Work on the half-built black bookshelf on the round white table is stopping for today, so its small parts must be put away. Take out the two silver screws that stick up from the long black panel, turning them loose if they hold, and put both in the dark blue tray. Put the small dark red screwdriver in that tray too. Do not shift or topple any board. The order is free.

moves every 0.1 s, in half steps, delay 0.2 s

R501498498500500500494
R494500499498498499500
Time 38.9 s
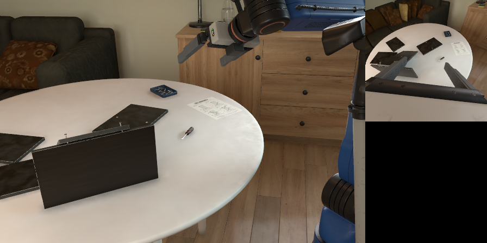C526 R510584524450558564586523546128

R482504501498494499480
R464510501495490497500
R445516501493484497477
R424522502489478495500
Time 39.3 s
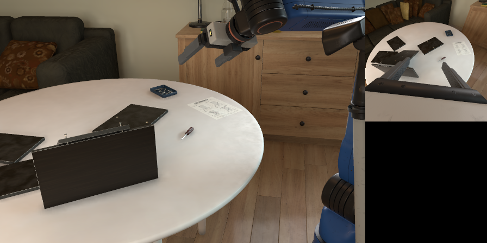C526 R507585524449560562585523547108

R409528502487472494478
R400530502485468493500
R400532502485468495478
R402534501485466495500
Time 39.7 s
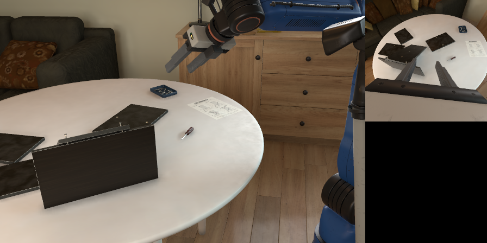C526 R491591525443567548578524558065

R408536499485466495483
R414540496483466494500
R419542494483468494500
R425548492485470495500
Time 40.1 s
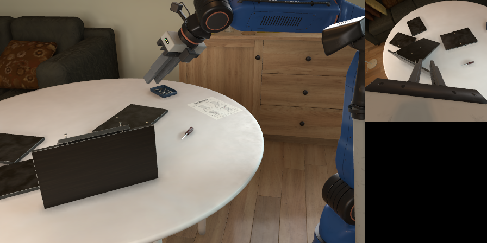C526 R471599526438574527564527572026

R426560488487470494500
R436564486489474495500
R452560484488478497500
R471546487490482498500
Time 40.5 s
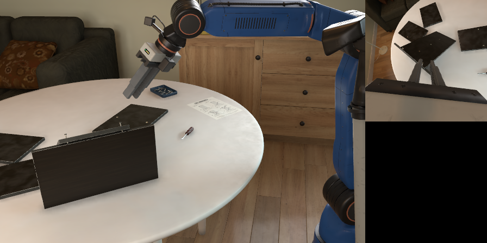C526 R455611524439579506549532581026

R483532490494488499500
R493514492498492499500
hold
R501498498
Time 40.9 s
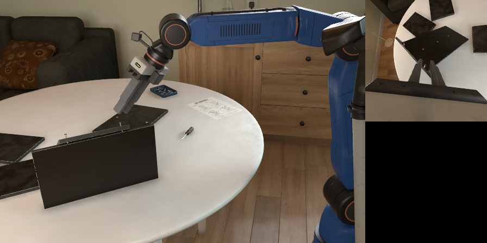C526 R449620522440580495541536584026

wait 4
R503494499
hold
R503494499
hold
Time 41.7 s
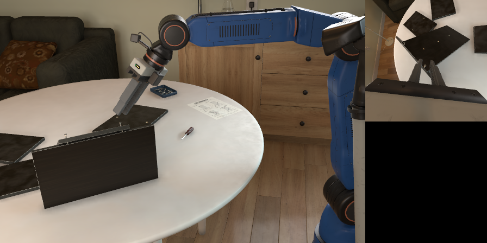C526 R449621521440580494540536584026

hold
R500504496
R497514492
R496522489
R496524489
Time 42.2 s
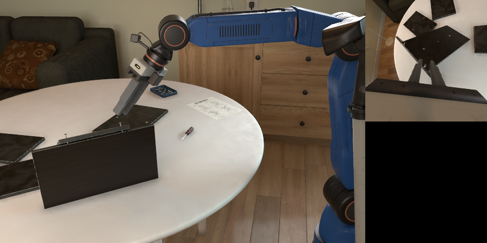C526 R449621521440580494540536584026

R496522489
R495518491
hold
R502500496
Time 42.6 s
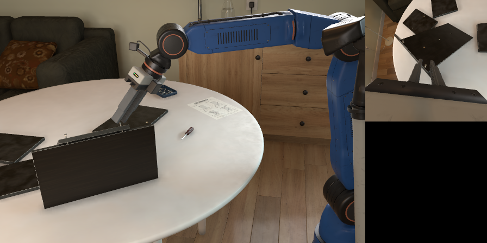C526 R447627519440580495540536584026

hold
R503496499500500500497
hold
hold
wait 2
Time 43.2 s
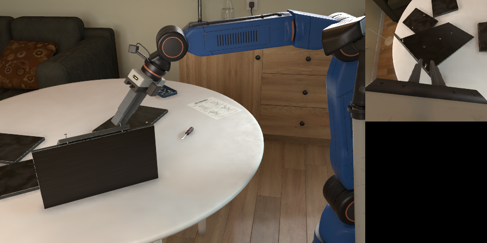C526 R447628519440580494540536584026

R501496498500500500497
hold
R503496499500500500497
R503496499
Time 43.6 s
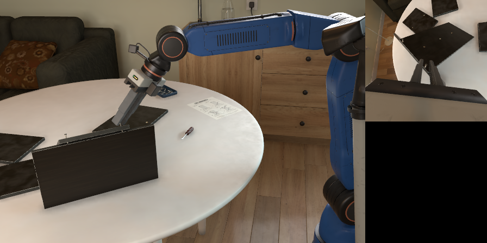C526 R447628519440580494540536584020

R503496499499500502497
hold
R503496499500500500497
hold
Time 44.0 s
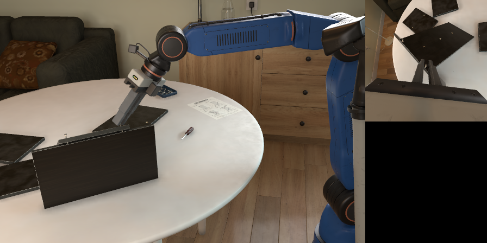C526 R447628519440580494540536584014

R501496498500500500497
hold
R503496499500500500497
hold
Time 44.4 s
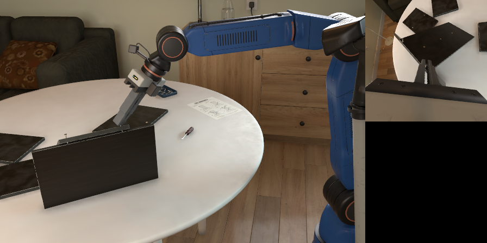C526 R447628519440580494540536584007

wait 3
R500494500
R499490502
R500488504
R499486506
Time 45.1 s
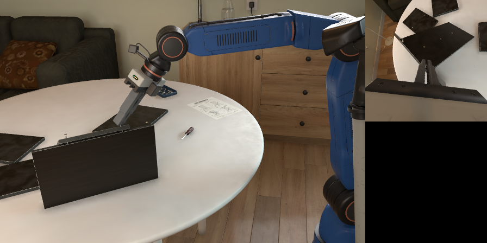C526 R447627519440580494540536584007

R497486505
R497486505
R498486504
R500486504
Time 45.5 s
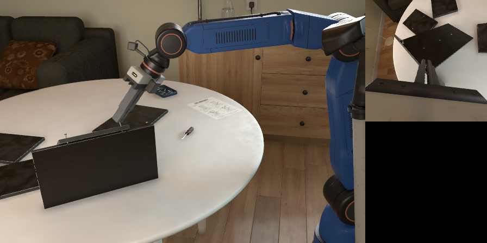C526 R446626520440580494540536584007

R499486506
R499486506
hold
hold
